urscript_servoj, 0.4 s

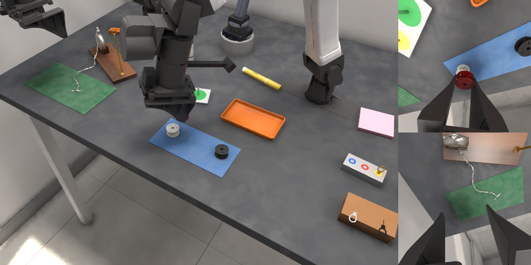R joints 0 25 73 82 89 1, 399 -297 127, 1 2 -100, 3 100 2, 75. L joints 29 21 93 55 87 -3, 379 111 61, 15 -15 -98, 55 83 -4, 29. Camera 753 461 540, -53 -43 -73, -63 78 0
servoj([-0.0051, 0.4299, 1.2737, 1.4298, 1.5471, 0.0208]) # right
rq_move(0) # right
servoj([0.5144, 0.3658, 1.6146, 0.9519, 1.5151, -0.0576]) # left
rq_move(156) # left

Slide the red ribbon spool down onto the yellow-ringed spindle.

servoj([0.7442, 0.2914, 1.6987, 0.8875, 1.5421, -0.0746]) # left
rq_move(166) # left
